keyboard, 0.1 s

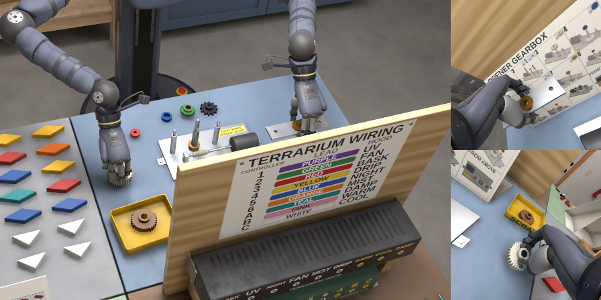R -90 1518 1121, 0 100 0, 35 0 -94, 20, tips 15 28 124, 24 63 125, 6 63 125, -10 40 61, -21 40 56. L 374 1349 1182, 1 100 -2, -37 2 93, 39, tips 16 -19 124, 24 -72 126, 6 -73 125, -10 -43 56, -22 -42 51. Camera 1571, 10 78 62, 99 -13 0

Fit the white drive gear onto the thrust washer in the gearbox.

R> d13 r16 w7 e1 x15 thumb 0 1 -1 index 0 -1 -1 middle 0 -1 -1 L> x15
